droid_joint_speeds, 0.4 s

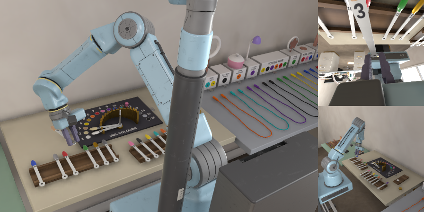R joints -4 46 40 102 -42 80 10, 423 237 923, -44 -14 -89, 32 -95 -1, 17. Torso joints 525. Base. Camera -444 513 1679, 68 -48 -56, -53 -84 8

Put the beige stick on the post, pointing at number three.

[0.31, -0.06, -0.12, 0.01, -0.62, 0.25, -1.16, 1.00, -0.003, 0.000, 0.000, 0.000]
